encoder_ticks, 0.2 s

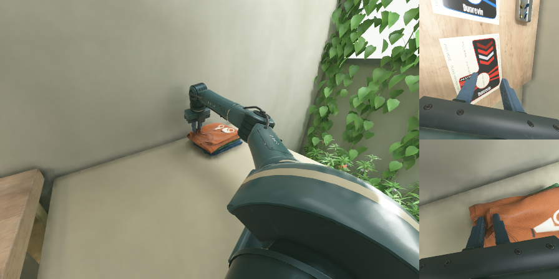R joints 86 63 -70 49 -110 83 8, 539 -643 79, 27 -22 -94, -42 -90 9, 18. L joints 104 72 -78 128 85 -79 -69, 445 250 192, 60 -17 -78, 61 -54 58, 44. Torso joints 271. Base. Head -56 28. Camera 80 -76 407, 49 -73 -47, -83 -56 0
3022,2769,1257,2606,791,2989,2138,18,3236,2871,1166,3499,3011,1153,1263,44,271,0,0,2048,1410,2367

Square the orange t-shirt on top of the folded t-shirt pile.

3025,2765,1251,2615,781,2993,2149,24,3235,2871,1165,3499,3011,1153,1263,44,271,0,0,2048,1411,2367
